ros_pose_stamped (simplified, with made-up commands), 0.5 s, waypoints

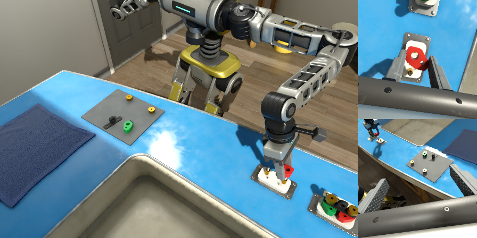R 250 -246 323, 46 77 -44, 86 -50 2, 110. L 314 584 80, -5 32 -94, 99 13 -1, 39. Base. Camera 784 671 688, -48 -51 -72, -71 70 -3
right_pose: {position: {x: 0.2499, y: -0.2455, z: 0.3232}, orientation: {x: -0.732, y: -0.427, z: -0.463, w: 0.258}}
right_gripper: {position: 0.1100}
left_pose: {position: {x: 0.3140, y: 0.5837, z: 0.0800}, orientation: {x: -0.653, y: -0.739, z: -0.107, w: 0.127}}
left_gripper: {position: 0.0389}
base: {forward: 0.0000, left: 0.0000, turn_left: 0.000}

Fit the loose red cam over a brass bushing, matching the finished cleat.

right_pose: {position: {x: 0.2500, y: -0.2458, z: 0.3231}, orientation: {x: -0.732, y: -0.427, z: -0.463, w: 0.259}}
left_pose: {position: {x: 0.3139, y: 0.5890, z: 0.0730}, orientation: {x: -0.641, y: -0.748, z: -0.113, w: 0.130}}
left_gripper: {position: 0.0000}
